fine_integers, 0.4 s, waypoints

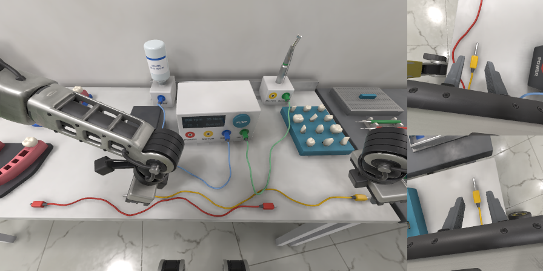R 288 -422 60, -1 -50 -87, -100 2 0, 40. L 290 172 58, 2 50 -87, 100 -4 0, 38. Base. Head 0 50. Camera 117 0 484, 64 0 -77, 0 -100 0
28778,-42193,5990,19111,-19457,5119,3993,28988,17229,5790,-19733,-18955,-5263,3793,0,0,0,11,8791

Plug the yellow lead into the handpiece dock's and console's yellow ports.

28693,-42194,5191,18943,-19573,5019,3993,28933,17201,5124,-19621,-19073,-5201,3793,-1,1,-1,8,8789
